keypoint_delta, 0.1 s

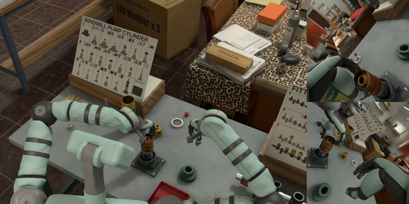R 138 974 823, 0 100 0, -26 0 97, 33, tips 13 17 104, 20 62 106, 5 62 105. L -39 1043 888, 0 100 0, -61 0 -79, 44, tips 12 -11 105, 20 -67 105, 5 -67 105. Base. Camera 1214, -1 69 72, 100 1 0

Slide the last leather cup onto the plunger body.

R500500500501500496499500504t500500500 L500504500509499512491499488t501489499i499506500m500505499 B500500500
